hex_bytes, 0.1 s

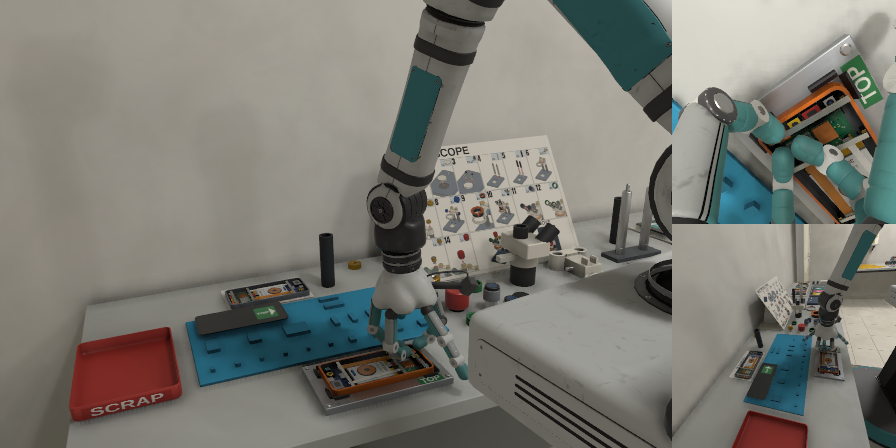R 102 478 804, 8 100 2, -94 8 -33, 12, tips 0 -14 132, 107 -35 134, 9 11 133, -9 11 133, -105 -34 135. Base. Camera 501, -1 31 95, 100 4 0

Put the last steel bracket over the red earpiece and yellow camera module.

800800800800800800E5B8008008008117FD7F78008008008008008007F67F97F3800800800
